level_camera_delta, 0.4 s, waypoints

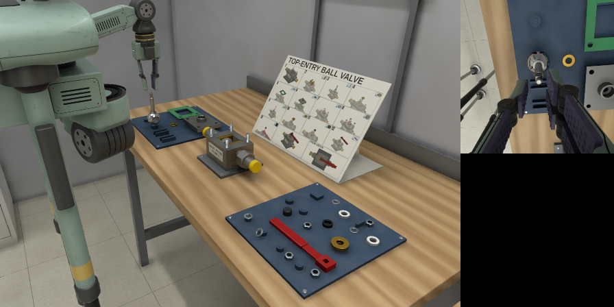R -283 366 1242, -1 100 0, 89 0 45, 22. Base. Camera 534, 0 46 89, 100 0 0

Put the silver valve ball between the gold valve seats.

R499557501500496500500 B500500500
